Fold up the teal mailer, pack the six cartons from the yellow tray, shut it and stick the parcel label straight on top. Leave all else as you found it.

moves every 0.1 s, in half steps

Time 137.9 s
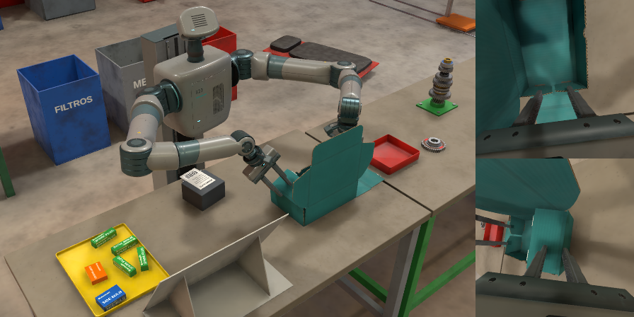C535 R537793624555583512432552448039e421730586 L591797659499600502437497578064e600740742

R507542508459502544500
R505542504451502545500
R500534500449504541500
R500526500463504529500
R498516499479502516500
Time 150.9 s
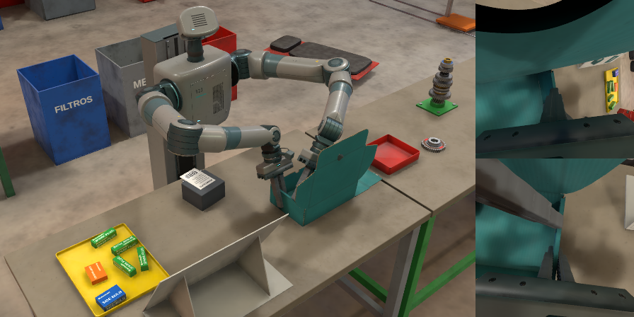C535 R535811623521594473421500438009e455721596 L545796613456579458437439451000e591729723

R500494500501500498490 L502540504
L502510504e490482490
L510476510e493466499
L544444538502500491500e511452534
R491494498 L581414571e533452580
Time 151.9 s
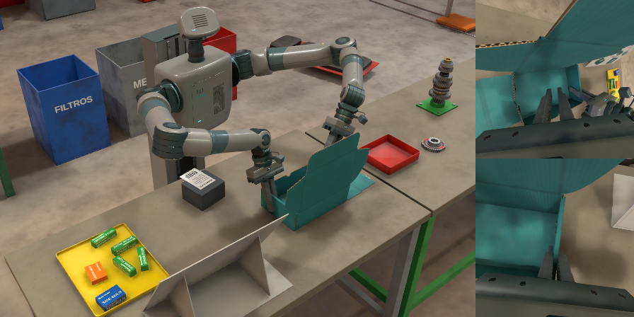C535 R525810615521594473421500438009e442720592 L573777639463581455435442450015e601719755

L632514643494494495500e528534646
L625564638494494495500e523558637
L619600627494494495500e517574622
L608622618495496493500e510580608
L601626610495494493500e503576598
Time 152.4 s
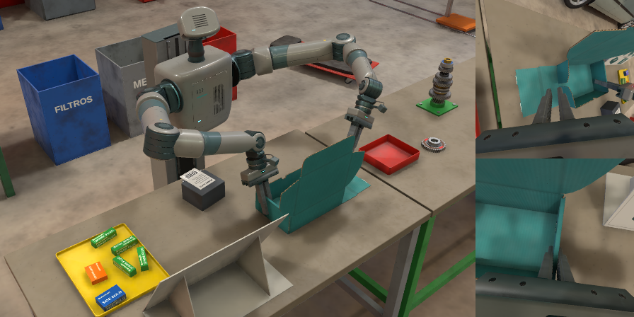C535 R522810612521594473421500438009e438720591 L599790667468580449435442450015e605729785

L589614600e498564578
L574594583497496497500
R497498500 L546560555
L523530526
hold
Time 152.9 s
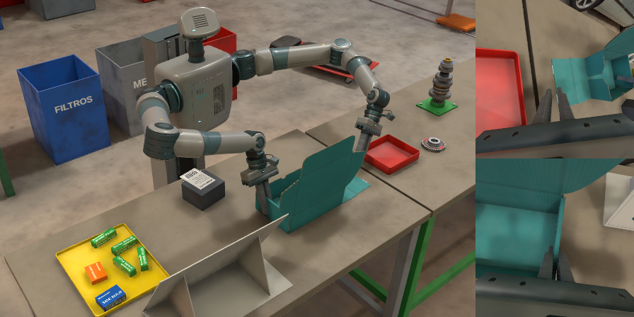C535 R522810612521594473421500438009e437720591 L613808683470579447435442450015e604739798

L497500500501500498500
hold
hold
hold
hold
R498500499
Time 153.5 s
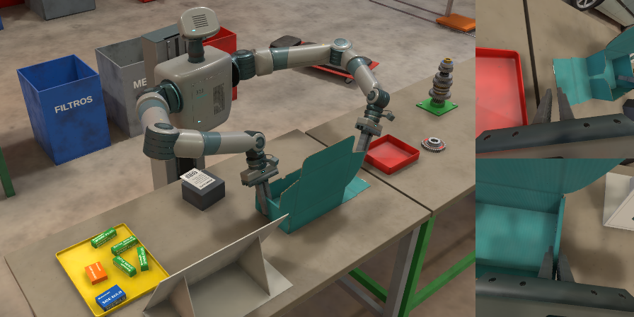C535 R522810612521594473421500438009e437720591 L613808683470579447435443450015e604739798

L496498499
hold
hold
hold
R496498499505500491500 L495496503500498500500
R494498498511500483500 L492496507
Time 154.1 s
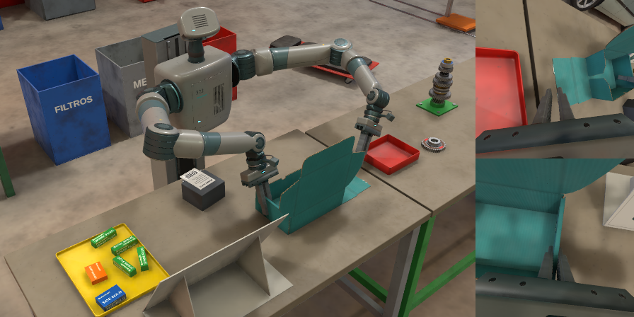C535 R522811612521594474421501438009e437720590 L613808683470579447435442450015e604739798

R493498497517500475500 L492496507
R491498495521500474500
R493498497516500480500 L491498498
L483498489
L461500471
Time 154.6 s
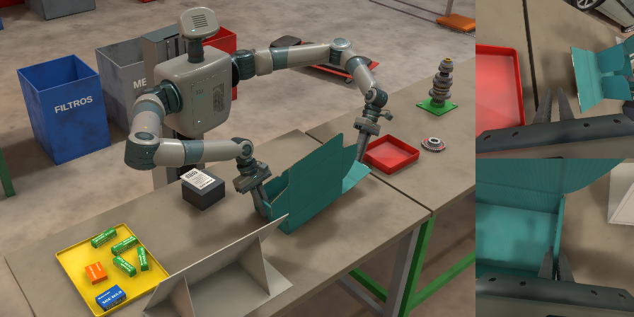C535 R521811611535592484423519440009e423726587 L611808683471579447436443449015e604739799

L442500458500498500508
R499498502496502502500 L431488449e506480458
R499498502492500507500 L431470449498500499505
R503496505490500512500 L437446454
R511496512490498512500 L440438457500500500506
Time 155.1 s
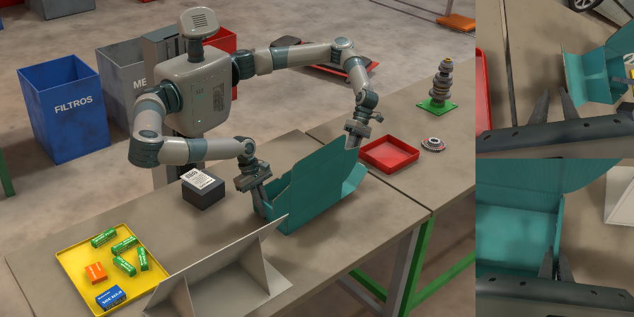C535 R520811611529593479421511439009e428724588 L599804674471579446436442449027e605735793

R510498510490500512500 L443434456
R508500509490500512500 L437438454500500500507
R505500507490500512500 L431450449e499462448
R503502505490500512500 L429462448
L426478445
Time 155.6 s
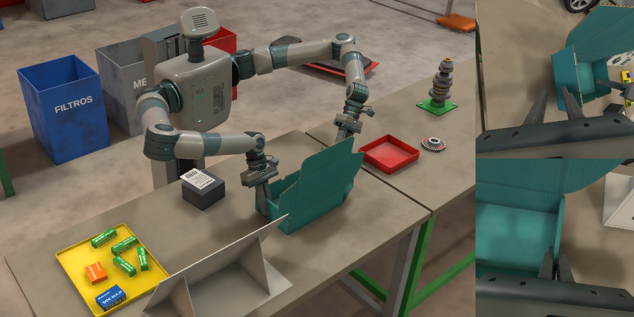C535 R522811612520594472421499439009e438721591 L587792664471579446436442449038e605727784

L424492444
L426508445
L431520449503500497500
L446528462510502488500e487464417
R500502500496500505500 L465534477520502475500e479444408
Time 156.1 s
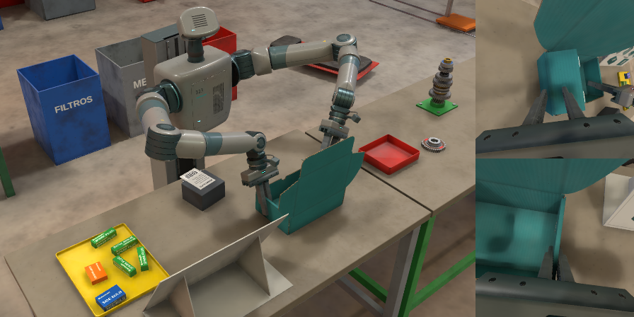C535 R522811612520594472421498439009e439721591 L573793652473580447435444449039e604723771

L483534489528500459500
L493534497532498448500
L497534500532496441500
L497536500529496441503
L500528500520496457500
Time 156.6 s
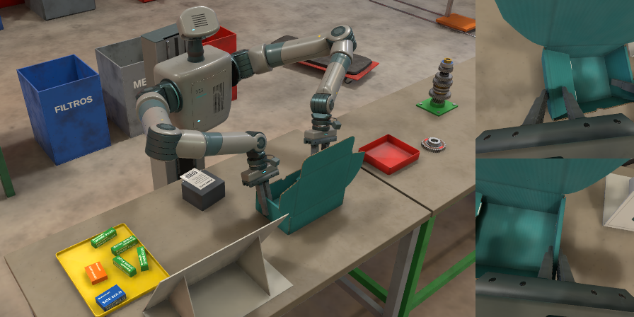C535 R522811612520594472421498438009e439721591 L570800651503594465423480440041e595706749

L502516501510498475500
hold
L505504504503500497497
hold
L503504503501500498490
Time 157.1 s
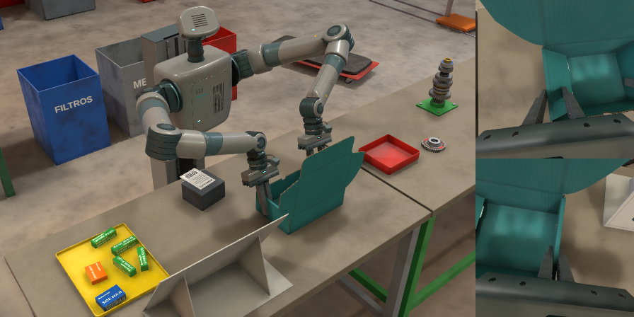C535 R522811612520594472421498438009e439721591 L570802650513594469422491438040e592703742

hold
L499502502500500500507
hold
hold
hold
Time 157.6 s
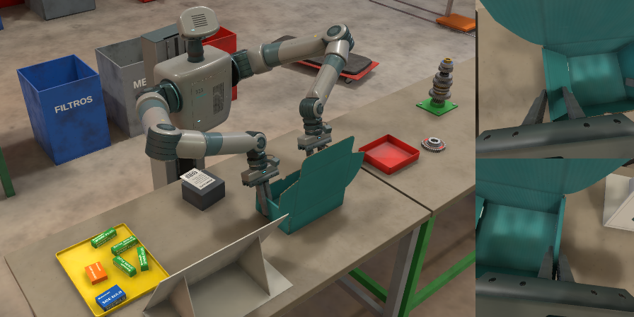C535 R522811612520594472421498438009e439721591 L570802651514594470422491438040e592703742

L502518501505500491500e487498472
L502534501508502483500e478500451
L502548501508502483497e480508448
L503550503505502491496
L505544504
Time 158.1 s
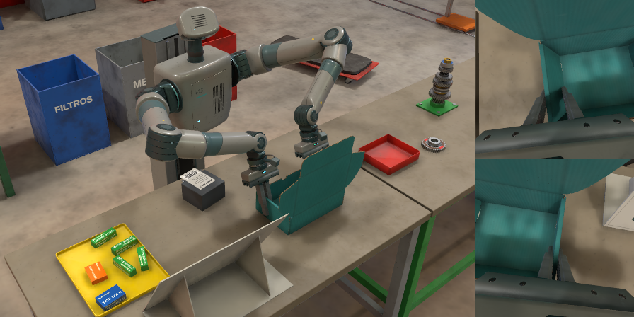C535 R522811612520594472421498438009e440721591 L571809651520594473421500439037e589703736

L505534504
L506520505
L507510508500500497463
L510502510
L511498512
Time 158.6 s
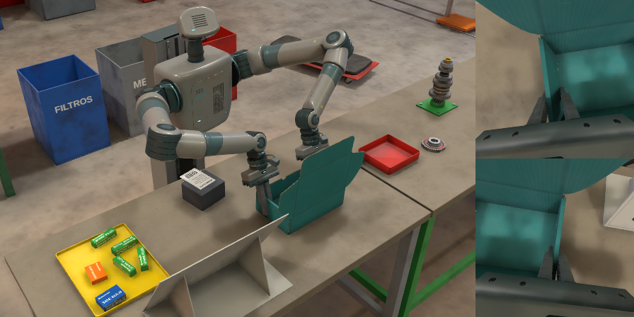C535 R522811612520594472421498438009e439721591 L572812651520594472421498439027e590706736

R497500500500500500500 L511494512
R496498499503502497500 L508490509503500497500
R494498498504502495500 L506490505
hold
R496498499500500500500
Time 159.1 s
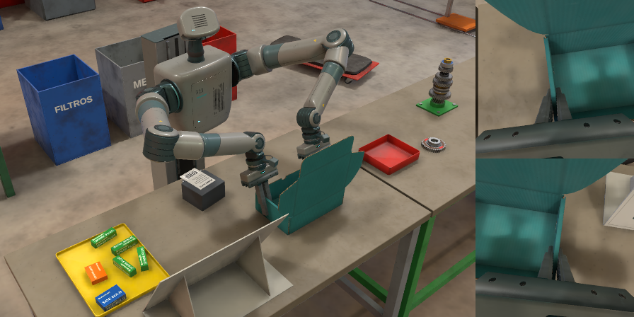C535 R522811612521594473421500439009e437721590 L573811652521594473421500439009e591705738

L499496502
hold
hold
R499498502499500502515 L499496502500500500507
hold
hold
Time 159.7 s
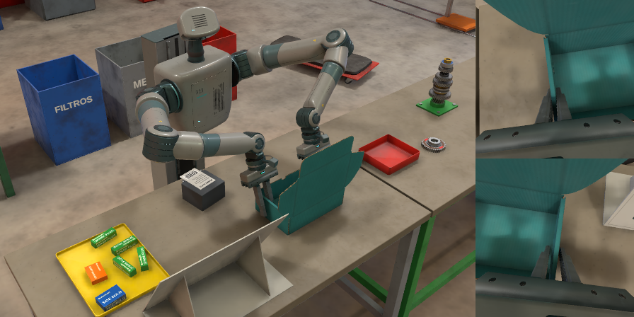C535 R522811612521594473421500439024e437721590 L573811652521594474421501439009e590705737

R499498502
R499480502506500505500e502486504
R499446502516500513500e497466507
R500408500526500519500e497450513
R499384502532500524500
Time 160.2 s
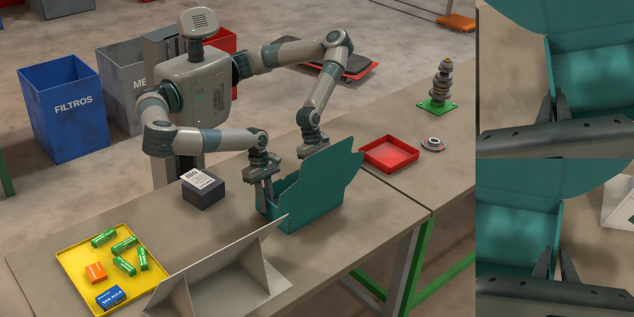C535 R521805612515597479421500439024e437717591 L573811652521594474421501439009e590705737

R526388516534500515500
R570414541532498498500
R617448562530498478497
R649478574533498465500e565538506
R665494579535500456497e564556503
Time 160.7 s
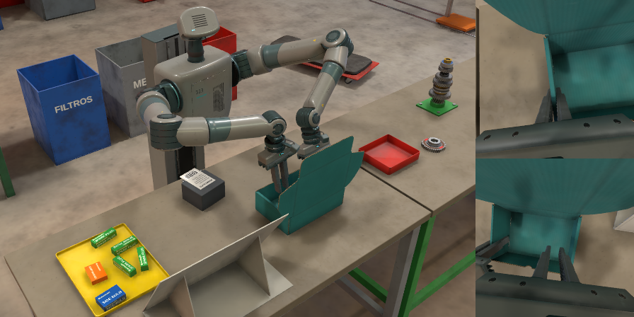C535 R537788620518598503422516439021e444714594 L573811652521594474421501439009e590705737

R669500580538500453500e567570503
R670500579538500453497e570580505
R667500576534500455500e575582512
R648510568527500463497e577576519
R614526556
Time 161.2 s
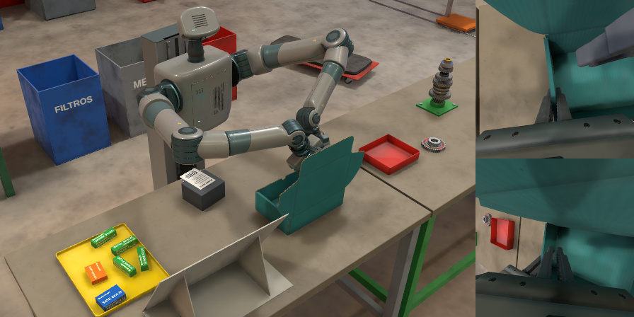C535 R572789636545585527433552448012e459728596 L573811652521594474421501439009e590705737

R571532539507500488497
R534524522
R511512509500502497497
hold
hold
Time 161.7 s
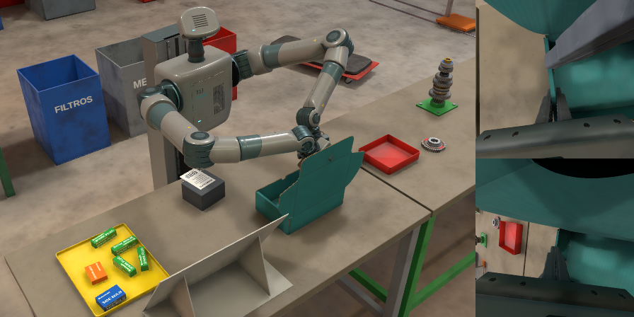C535 R581793640549582530435557450000e466733599 L573811652521594474421501439009e590705737

hold
hold
hold
L499498502
L500498503
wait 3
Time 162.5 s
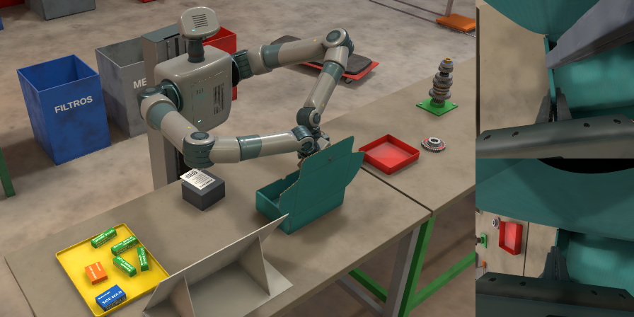C535 R581793640549582530435557450000e466733599 L573811652521594474421501439009e590705737

hold
R500508503
R502518504
R500526503
R499528502
R496532499
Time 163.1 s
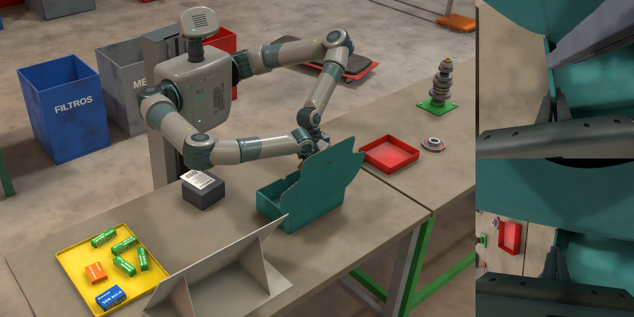C535 R581796641550581530436558450001e466734599 L574812653521594473421500438010e591705737

R496538499 L497494500
R497542497499500502495
R497544497
hold
hold
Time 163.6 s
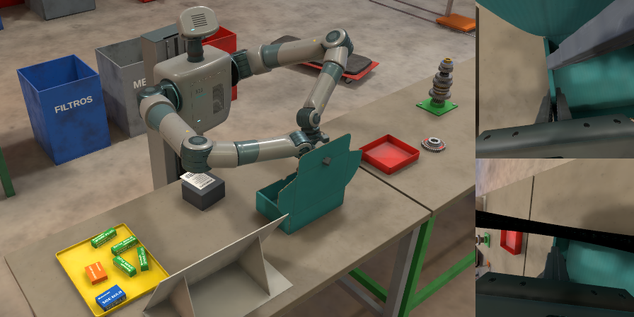C535 R581796641552579532437561451000e464737598 L573812653521594474421500438009e591706737

hold
R493510497
R483478489 L497492500500500500515
R447454460
R406434429e408460464 L497488503502500501500
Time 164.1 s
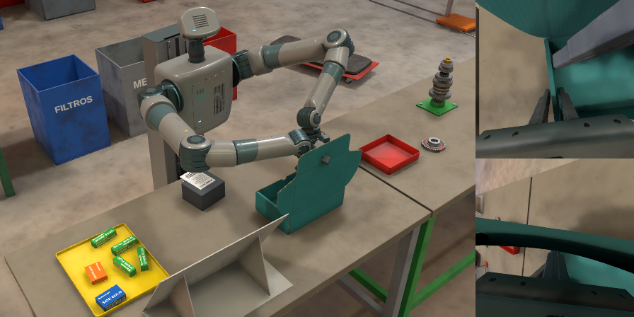C535 R577793637550581530435558451000e462735597 L574811652521594474421500438024e590705737

R369428404e368466453 L497460503509500508500
R360436400 L499426502520500514500
R397456427 L500396500529500521500
R440476459 L499388502531500525500
R451482471 L499416504525502520500e488484490
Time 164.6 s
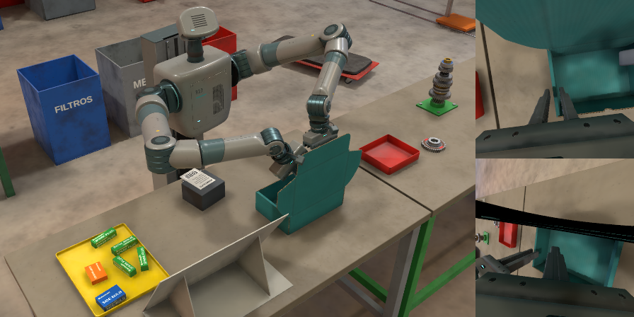C535 R556783621550581530436558450000e438730589 L573794652509599489421500438024e589700738

R432478460499502504500 L504452508
R390488445498514509500 L507480511
R360506438496526515500e377484490 L507488511
R343526437494540521500 L508490509
R338534436493548525540 L510492510
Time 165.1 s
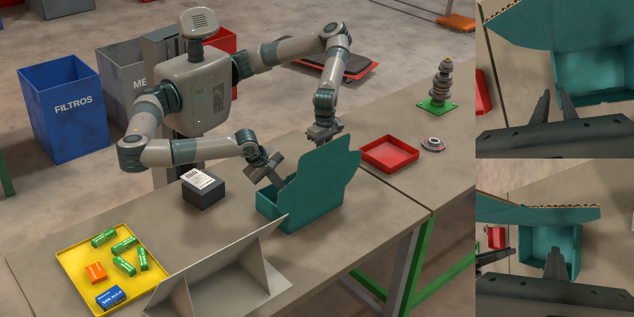C535 R531783609547586520424551460000e418728587 L575790654506600493421500439024e588698739

R335536436493552528540 L511494509
R335536436493554528540e383492514 L510494510
R333534437493554528521 L510494510
R333534437493554528500 L510492510
R331534438492554529500 L508488509
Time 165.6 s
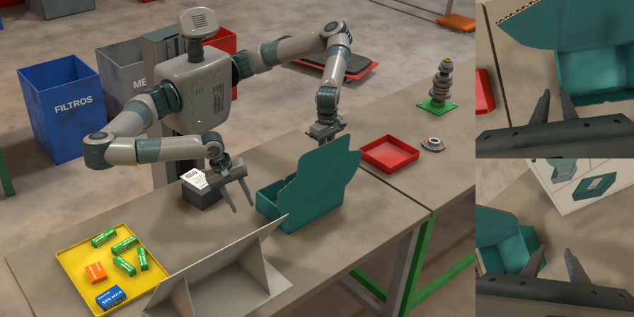C535 R497791595534594499406534491050e391727589 L577789656506600493421500439024e589698741

R331534438492554529500 L508486506
R331534438492554529500e413516528 L505484507
R330534437492556529500e416516530 L505484507
R330532440492556529500 L505484507
R329532441492556529500 L505484507
